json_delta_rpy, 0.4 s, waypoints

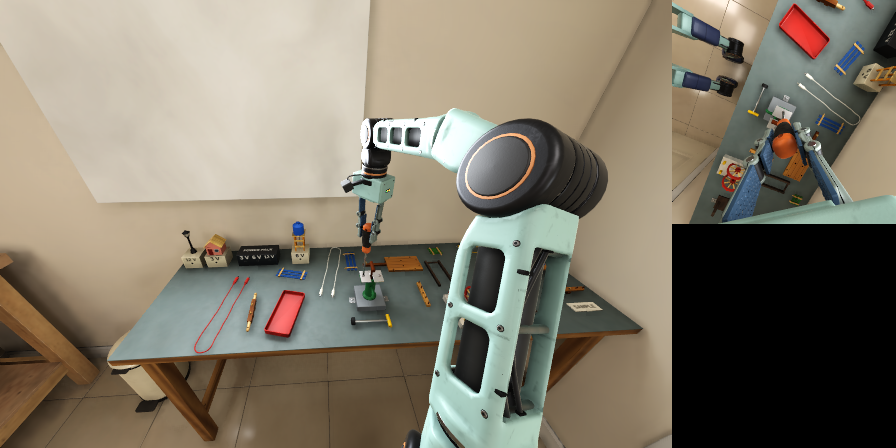R 544 -77 299, 3 1 -100, 83 56 3, 32. Base. Camera 8 119 666, 84 -16 -51, -18 -98 0

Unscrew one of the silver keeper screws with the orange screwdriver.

{"arm": {"position": {"x": 0.4, "y": -0.2, "z": 5.3}, "rotation": {"roll": 0.1, "pitch": 0.1, "yaw": -17.5}, "grip": 0.00}, "base": {"forward": 0.0, "left": -0.2, "turn_left": 0.0}}
